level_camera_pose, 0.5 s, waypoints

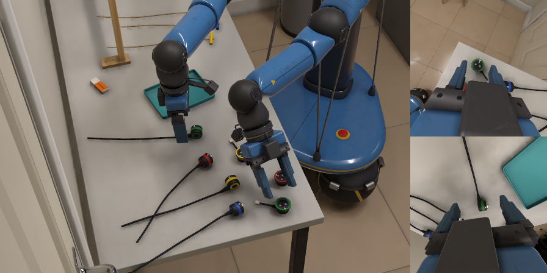R -108 1254 1151, 7 100 0, 2 0 100, 94. L 115 1248 938, 33 76 -56, -87 0 -50, 52. Camera 1311, -3 75 66, 100 4 0
R473813538507600500502500600094 L529812485533576444413500450052

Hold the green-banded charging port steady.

R473814538 L531822482533576445414500449052
